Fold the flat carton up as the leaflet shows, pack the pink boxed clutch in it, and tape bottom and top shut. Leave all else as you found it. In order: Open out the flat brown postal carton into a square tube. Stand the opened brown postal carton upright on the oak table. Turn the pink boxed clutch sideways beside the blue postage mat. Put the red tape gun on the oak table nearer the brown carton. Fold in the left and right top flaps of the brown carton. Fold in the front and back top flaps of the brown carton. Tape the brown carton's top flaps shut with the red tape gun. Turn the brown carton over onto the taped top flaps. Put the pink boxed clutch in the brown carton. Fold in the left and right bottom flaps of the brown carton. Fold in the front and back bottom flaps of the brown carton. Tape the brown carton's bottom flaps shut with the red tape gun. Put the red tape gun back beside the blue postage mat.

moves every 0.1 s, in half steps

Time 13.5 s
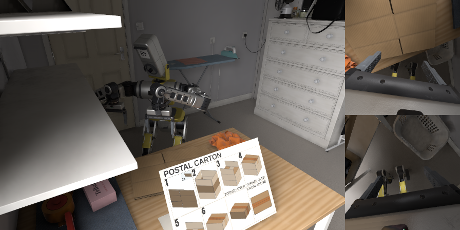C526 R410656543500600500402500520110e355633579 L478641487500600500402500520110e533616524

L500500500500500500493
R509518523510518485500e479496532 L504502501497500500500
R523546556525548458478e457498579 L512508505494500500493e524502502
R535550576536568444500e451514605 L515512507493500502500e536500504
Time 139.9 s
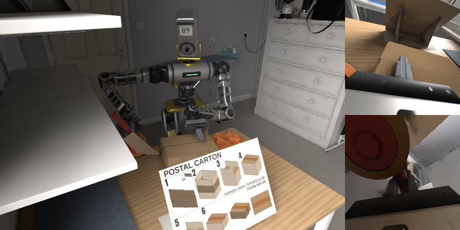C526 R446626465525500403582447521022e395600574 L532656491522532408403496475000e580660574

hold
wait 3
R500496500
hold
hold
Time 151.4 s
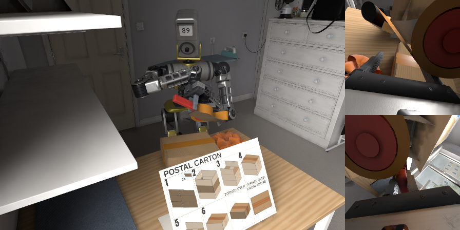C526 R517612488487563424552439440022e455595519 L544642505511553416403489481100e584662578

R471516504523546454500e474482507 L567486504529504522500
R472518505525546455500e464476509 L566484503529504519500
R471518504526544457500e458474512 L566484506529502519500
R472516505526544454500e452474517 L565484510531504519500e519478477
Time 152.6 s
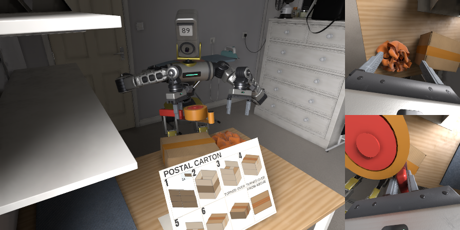C526 R502623491511598483443493419022e433591527 L581632516489594467404482479100e626630570

R492504504516516484500 L524492515517504501500e526464506
R496500502506506492500 L509496508e512482502
R497498500503502497500 L503498503503502500500
hold
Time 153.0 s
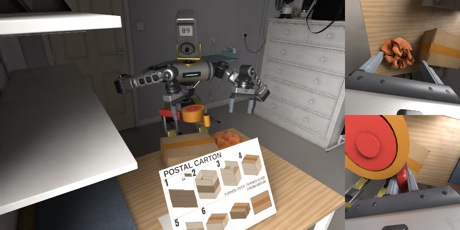C526 R501624491514598489438500421022e431592528 L584631517488595473404482480100e630625571

hold
R502498501498500496500
B500500503
B500500509
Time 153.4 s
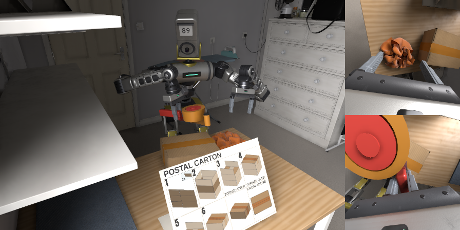C526 R501624491516598488439500421022e431592528 L584631518488595473404483479100e630625571

B500500515
B500500520
L502500501 B500500526
R503496500 B500500532
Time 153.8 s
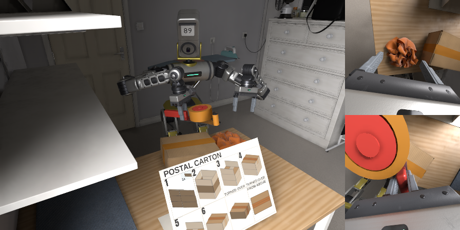C526 R510624490516598489444500417022e436592523 L591631522490595472405482473100e633625578

R503496500 B500500537
B500500542
B500500547
B500500552
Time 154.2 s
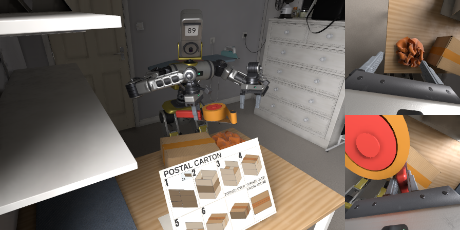C526 R527624490517598492456500410022e449592513 L602631533494595471410482461100e637625592

L502500501 B500500556
B500500560
R502498501 B500500565
B500500569
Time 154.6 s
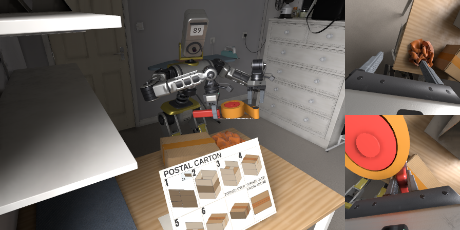C526 R550624494519598495473500404022e469592502 L617631550500595470419482445100e639625614

B500500572
B500500574
R500496500 B500500577
B500500580
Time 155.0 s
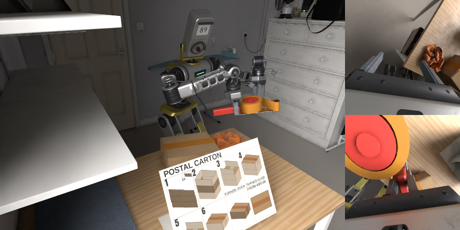C526 R577624504519598499496500400022e495592494 L629631574506595471433482428100e637625641

R502496501 L500500503 B500500582
B500500584
B500500585
B500500586
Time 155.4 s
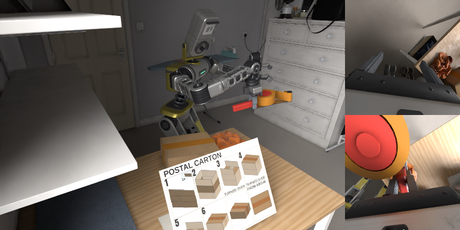C526 R601624520519598504518500402022e527592492 L636631599513595473451482415100e627625669

B500500586
B500500586
B500500586
B500500585
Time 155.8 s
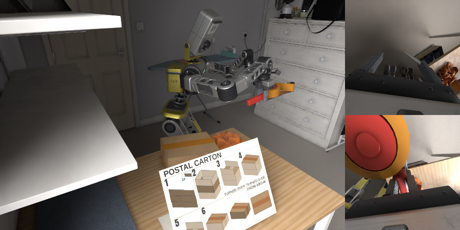C526 R625624547517598509545500411022e559592498 L636631634520595478478482404100e609625695

R500496500500500497500 B500500584
B500500583
B500500581
B500500578
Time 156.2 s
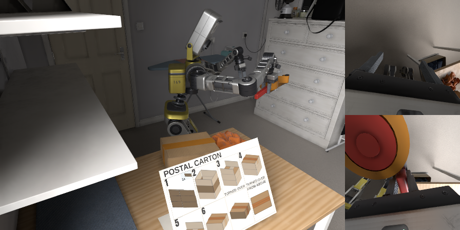C526 R639624576515598512566500425022e587592512 L628631662525595483502482402100e587625715

B500500576
B500500573
B500500569
B500500566
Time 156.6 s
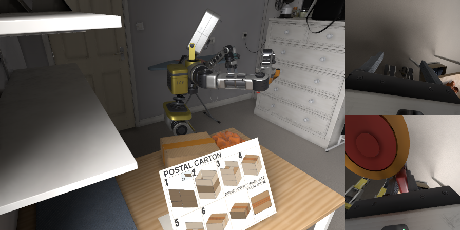C526 R645624602512598515581500441022e608592529 L616631684528595489523482404100e563625728

R498498499 L501500498 B500500562
B500500558
B500500553
B500500549
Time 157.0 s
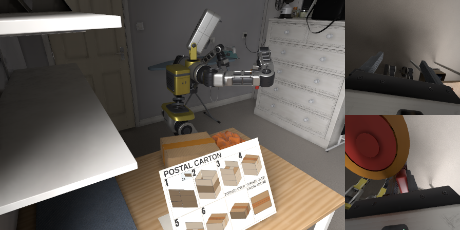C526 R646624624509598517590499455022e622592546 L603631700529595494539482410100e543625734

L498500499 B500500544
B500500538
B500500533
B500500528
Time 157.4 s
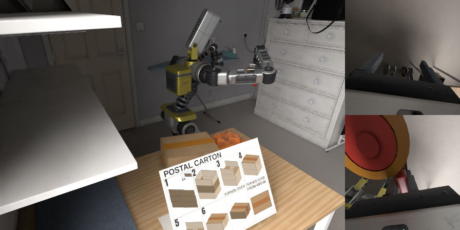C526 R644624638507598518594499466022e630592559 L593631708530595497549482415100e529625736

R501496498 B500500522
L501500498 B500500516
R500496497 B500500510
R498498499502500501500 B500500505
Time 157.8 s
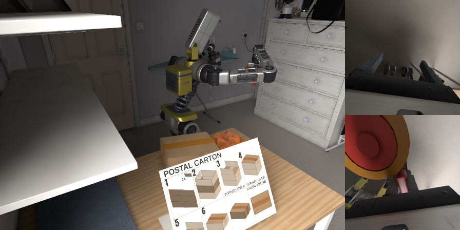C526 R643624643506598518595500470022e633592564 L589631711530595499553482417100e523625736

B495500501
B485500500
B471500500
L497496497 B459500500
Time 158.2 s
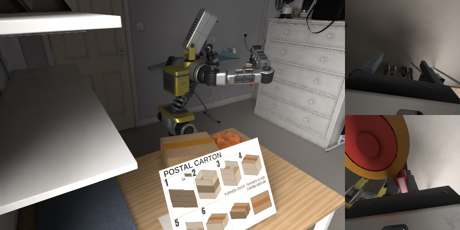C526 R636624639505598518595500470022e628592562 L582631707529596499553482417100e518625733

B450500500
B443500501
B438500501
B436500501
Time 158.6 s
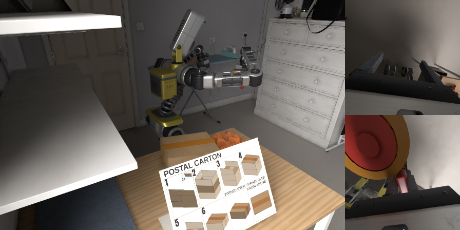C526 R614624625506598518595500470022e608592549 L561631693530595499553482417100e497625720

B438500500
B442500500
B448500500
B457500501
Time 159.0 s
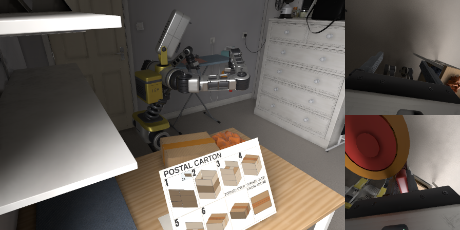C526 R596624613506598518595500470022e586592535 L542631682530595499553482417100e476625706

B468500500
B481500500
B493500499
B500500496
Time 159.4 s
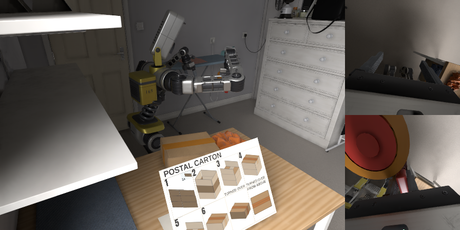C526 R588624608506598518595500470022e578592530 L534631676530595499553482417100e467625701

B501500488
R500496500 B500500479
B499500470
R500496497 L501500498 B499500463
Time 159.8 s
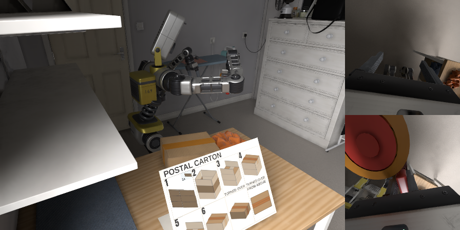C526 R590624600507598518593500463022e575592524 L541631671530595497547482413100e475625701

B500500456
B500500449
B500500442
B499500436
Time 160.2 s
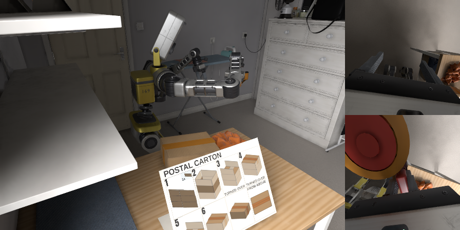C526 R591624579510598516586500449022e565592508 L554631658529596492532482407100e493625698

B500500431
B500500427
R500498500 L501500498 B500500423
B500500420
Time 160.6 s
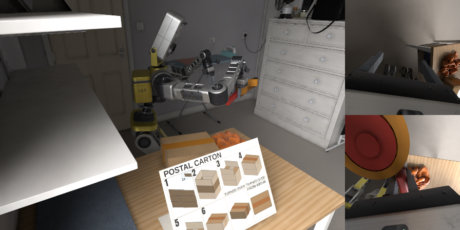C526 R587624551513598514572500431022e546592488 L569631636526596486511482402100e517625689

R498496499 B500500418
B500500418
B500500417
B500500418
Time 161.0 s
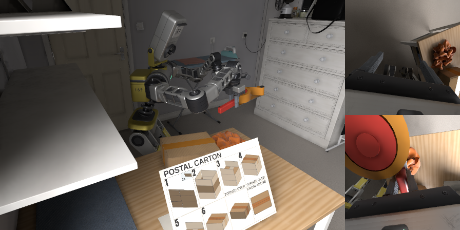C526 R575624521516598510553500415022e521592470 L579631608522596480486483403100e542625672

B500500419
B500500421
B500500424
B500500429
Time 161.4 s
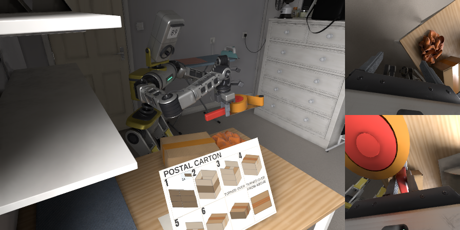C526 R558624497518598506532500405022e492592460 L582631580516596475464483408100e561625651

B500500434
B500500439
B500500444
R502498501 B500500451
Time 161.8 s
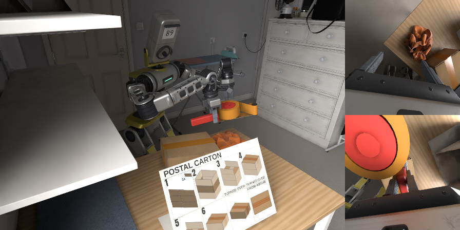C526 R542624481519598503514500401022e469592457 L580631559512596473448483416100e573625632

L500500503 B500500458
B500500466
R502496501 B500500474
B500500482
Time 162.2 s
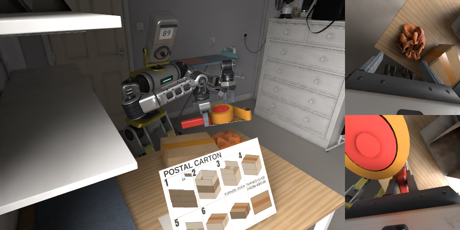C526 R532624475519598501505500400022e456592457 L578631549509596472440483422100e577625620

R503496503 L500500503 B500500491
hold
hold
hold
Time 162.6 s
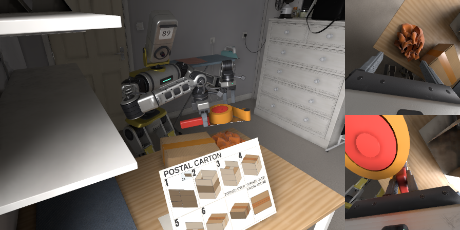C526 R531624474519598501504500400022e454592457 L577631548509595472439482422100e578625619

hold
R500498500
R500506500e500508500 L500508500e500508500
R500520500e500522500 L500522500e500524500
R500536500e500536500 L500538500e500538500
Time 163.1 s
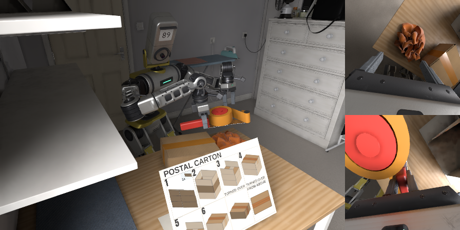C526 R531627474519598501504500400022e454595457 L577635548509595472439482422100e578627619

R500546500e498544499 L500550500e499546504
R499548502e498546499 L500552500e499546504
R499544502e500544500 L500546500e499544502
R500538500e500540500 L500540500e500542500
